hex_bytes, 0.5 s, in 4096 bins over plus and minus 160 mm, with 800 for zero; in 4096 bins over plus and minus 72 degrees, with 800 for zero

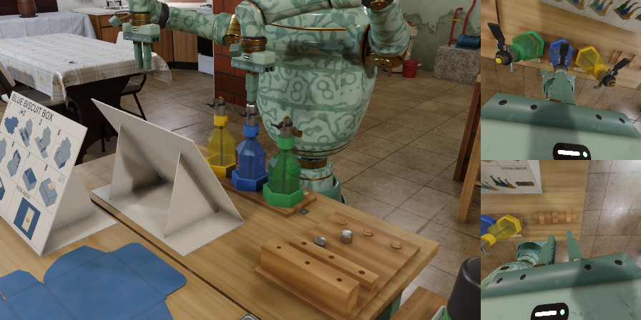R -294 282 1315, -1 100 -1, -85 -1 53, 22. L 32 317 1097, -1 100 -1, -72 0 69, 0. Base. Camera 590, 0 42 91, 100 -1 0

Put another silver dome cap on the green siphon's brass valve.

800800800800800800CD98047F97C4800800800FFF800800800
